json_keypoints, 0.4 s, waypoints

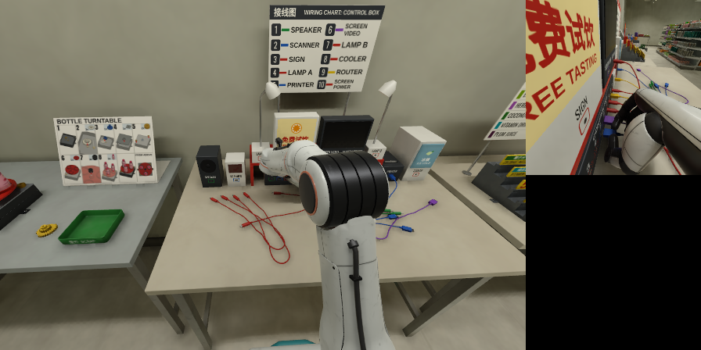R 741 -73 38, 52 -10 -85, -15 -99 2, 2, tips 21 49 155, 26 81 158, 9 64 89, -15 62 79, -32 60 72. Base. Head -3 37. Camera 28 152 622, 80 -4 -60, -5 -100 0
{"arm": {"points": [677.9, -60.8, 139.3, 742.2, -62.1, 37.4, 738.9, -83.7, 37.9], "thumb": [21.5, 49.2, 154.6], "index": [25.5, 81.0, 157.6], "middle": [9.0, 63.9, 88.6], "ring": [-14.8, 61.7, 78.9], "little": [-31.6, 59.8, 71.8]}, "base": [0.0, 0.0, 0.000], "head": [-0.051, 0.644]}

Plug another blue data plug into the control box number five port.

{"arm": {"points": [688.2, -60.4, 137.9, 752.3, -62.8, 36.0, 749.2, -82.5, 36.4], "thumb": [26.7, 71.9, 143.1], "index": [30.8, 56.9, 142.0], "middle": [9.0, 64.5, 88.0], "ring": [-15.0, 61.6, 78.6], "little": [-30.8, 59.7, 71.4]}, "base": [-0.1, 0.0, 0.000]}
